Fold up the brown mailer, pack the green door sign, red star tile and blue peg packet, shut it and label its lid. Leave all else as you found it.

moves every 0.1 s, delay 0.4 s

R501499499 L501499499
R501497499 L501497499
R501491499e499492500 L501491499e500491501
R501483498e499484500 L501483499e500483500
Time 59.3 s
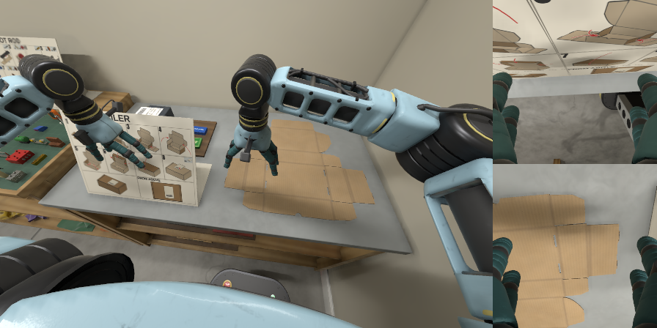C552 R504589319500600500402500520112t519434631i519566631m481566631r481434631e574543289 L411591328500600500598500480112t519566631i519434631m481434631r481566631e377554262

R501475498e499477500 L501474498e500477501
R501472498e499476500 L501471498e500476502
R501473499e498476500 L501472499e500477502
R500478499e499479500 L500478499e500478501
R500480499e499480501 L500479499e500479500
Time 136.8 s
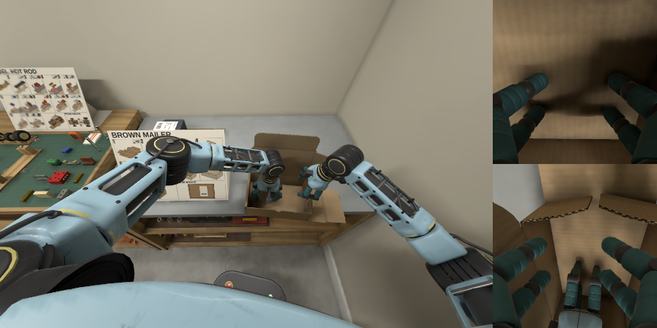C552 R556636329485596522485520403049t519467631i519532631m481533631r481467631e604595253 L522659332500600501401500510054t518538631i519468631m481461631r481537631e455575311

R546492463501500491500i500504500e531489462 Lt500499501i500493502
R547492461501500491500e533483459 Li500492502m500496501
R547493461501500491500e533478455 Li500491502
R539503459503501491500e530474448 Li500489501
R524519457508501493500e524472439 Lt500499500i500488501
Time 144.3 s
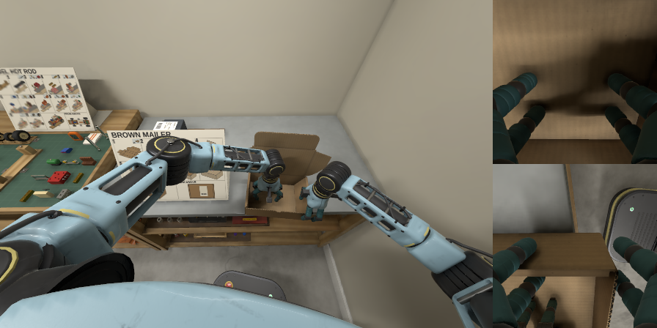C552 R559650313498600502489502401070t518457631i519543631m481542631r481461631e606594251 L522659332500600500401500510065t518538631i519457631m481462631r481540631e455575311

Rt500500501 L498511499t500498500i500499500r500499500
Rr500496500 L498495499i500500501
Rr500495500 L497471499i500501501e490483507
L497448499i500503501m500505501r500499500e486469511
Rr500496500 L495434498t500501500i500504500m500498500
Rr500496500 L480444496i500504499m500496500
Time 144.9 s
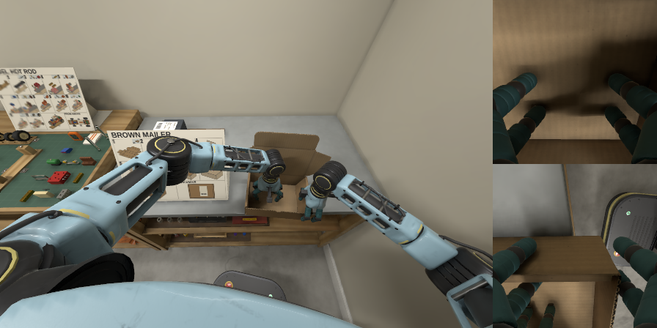C552 R559651313500600500489500401070t518457631i519543631m481543631r481460631e604594253 L522659332500600500400500510066t518539631i519457631m481462631r481539631e455575311

Rt500500499 L460461497
Rt500502499i500494500m500494500r500505500 L448487497m500497500
Rt500506500i500488500m500488500r500512500 L448509498
Rt500509500i500486500m500486500r500515499 L462526498e472508495
Rt500505500i500492500m500490500r500510499 L480533498e492511497
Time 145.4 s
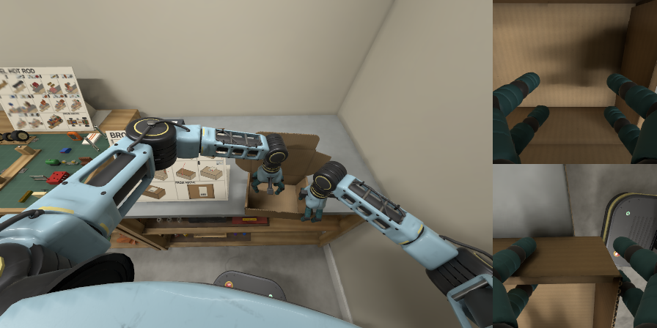C552 R559651313500600500489500401071t519456632i519543631m481543631r481457631e604594251 L519640331500600501401500510061t518537631i519460632m481465631r481538631e448564313

Rt500505499i500495499m500490499r500507499 L493527498
L499515498
Rt500502500i500500499m500494499r500501500
R500500499i500502500m500496500
Rt500499500m500497500r500499500
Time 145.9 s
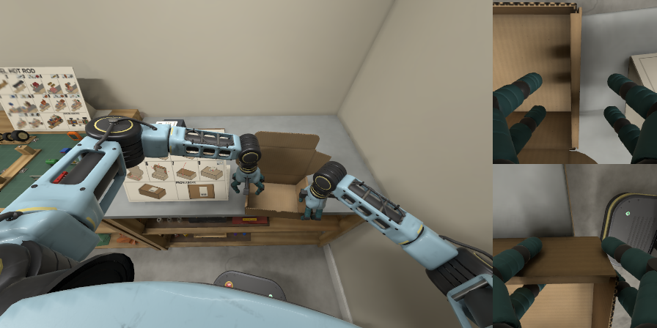C552 R559651313500600500489500401052t519463631i519531631m481537631r481467631e605594251 L502643330500600501401500510060t518538631i519462631m481462631r481538631e432564313

Ri500503501m500498500
Rr500499500
hold
Rr500499500
R500501499i500501500m500499500
R500504497501500499500
R500506496502500498500
R500508495502500497500t500501501i500499500m500498500r500500501
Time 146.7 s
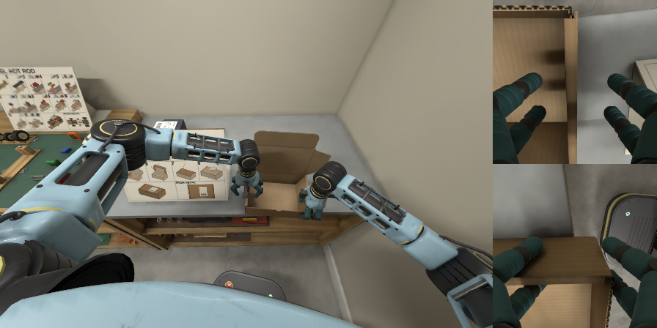C552 R559652313500600500489500401053t519463631i519533631m481535631r481467631e604594251 L501647330499600500401499510060t518538631i519462631m481462631r481538631e432565312

R501509495502500497500t500495501i500508500m500507500r500492501
R501510494501500496500
R502510494501500494500
R503511493501500491500
R505511494500500489500
R506510494498500487500
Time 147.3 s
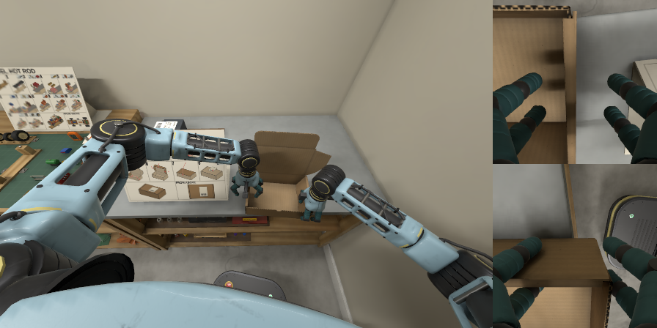C552 R559653312502600503489503401057t519461631i519534631m481535631r481466631e605594250 L501647330499600500401499510060t518538631i519462631m481462631r481538631e432565313

R507510494497501485500
R507510494496501483500
R507510495496500483500
R505509497496500483500 L501500500
R504507497496500484500
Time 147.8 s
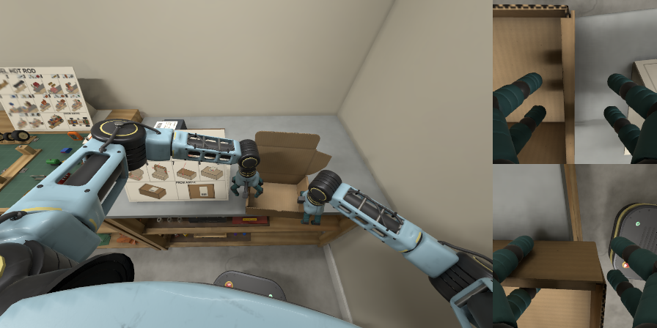C552 R560654311510599508490509401070t520455631i519541631m481541631r481463629e605595250 L502647330499600500401499510060t518538631i519462631m481462631r481538631e433565313

R503506497496500485500
R503505497496500487500
R502506498
R501507498497500496500t499503500
R501508498497500500500
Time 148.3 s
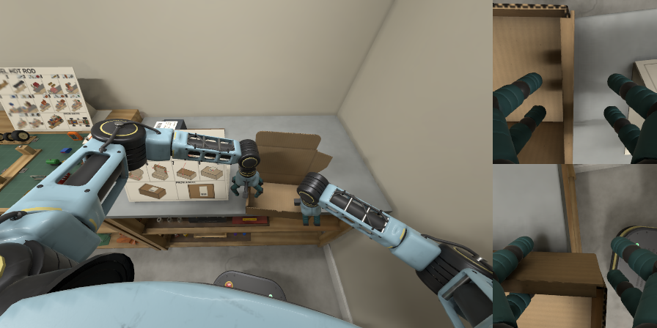C552 R562654311528596506491509401070t520455631i519541631m481541631r481462630e601596254 L501647330499600500401499510060t518538631i519462631m481462631r481538631e433565313

R500508498497500502500
R500508499498499504500
R499508499498499504500
hold
hold
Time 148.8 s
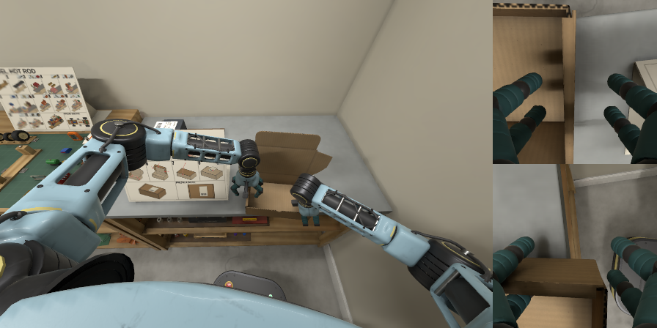C552 R562655310535594505491509401070t519455631i519541631m481541631r481461631e599596256 L501647330499600501401499510060t518538631i519462631m481462631r481538631e432565313

hold
hold
hold
hold
hold
